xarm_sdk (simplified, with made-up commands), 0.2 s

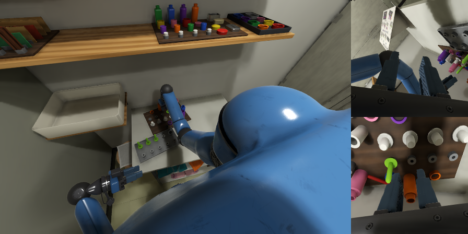R 634 -365 945, 25 -1 -97, 7 100 1, 26. L 311 10 1021, -17 -92 -36, 87 3 -50, 36. Base. Head -38 52. Camera 89 -46 1638, 48 -38 -79, -62 -78 0
right.set_servo_cartesian([634.2, -365.4, 945.2, 179.7, 14.7, 175.6])
right.set_gripper_position(232)
left.set_servo_cartesian([311.3, 10.3, 1021.1, -126.0, 51.8, 139.5])
left.set_gripper_position(324)
base.move(0.0, 0.0, 0.0)
head.move(-38.3, 52.3)

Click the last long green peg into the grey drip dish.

right.set_servo_cartesian([660.0, -402.2, 946.8, 179.9, 14.9, 175.6])
left.set_servo_cartesian([311.1, 10.4, 1021.1, -126.0, 51.8, 139.4])
base.move(0.0, -0.1, 0.0)
